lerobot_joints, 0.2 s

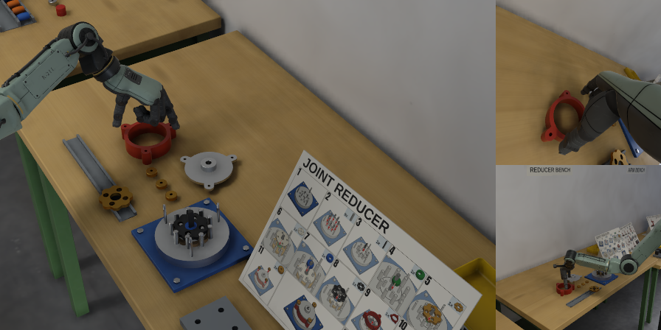R joints -68 29 69 -33 -82 64, 410 561 887, 0 0 -100, 100 8 0, 83, tips 20 -13 147, 20 126 148, 8 52 93, -13 48 81. Torso joints 730. Base. Camera 845 -795 1975, -11 75 -66, 99 14 0
{"j1.pos": -68.4, "j2.pos": 28.9, "j3.pos": 69.2, "j4.pos": -32.9, "j5.pos": -81.6, "j6.pos": 64.0, "grip.pos": 72, "thumb_x.pos": 19.7, "thumb_y.pos": -12.9, "thumb_z.pos": 147.3, "index_x.pos": 19.6, "index_y.pos": 125.6, "index_z.pos": 148.1, "middle_x.pos": 7.9, "middle_y.pos": 52.1, "middle_z.pos": 93.0, "ring_x.pos": -13.3, "ring_y.pos": 48.3, "ring_z.pos": 81.2, "t1.pos": 730.0, "forward.pos": 0.0, "left.pos": 0.0, "turn_left.pos": 0.0}

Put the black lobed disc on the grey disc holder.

{"j1.pos": -68.4, "j2.pos": 28.9, "j3.pos": 69.2, "j4.pos": -32.9, "j5.pos": -81.5, "j6.pos": 64.0, "grip.pos": 72, "thumb_x.pos": 19.6, "thumb_y.pos": -13.0, "thumb_z.pos": 147.3, "index_x.pos": 19.5, "index_y.pos": 125.5, "index_z.pos": 148.1, "middle_x.pos": 7.5, "middle_y.pos": 52.0, "middle_z.pos": 90.0, "ring_x.pos": -12.9, "ring_y.pos": 48.4, "ring_z.pos": 79.9, "t1.pos": 730.0, "forward.pos": 0.0, "left.pos": 0.0, "turn_left.pos": 0.0}
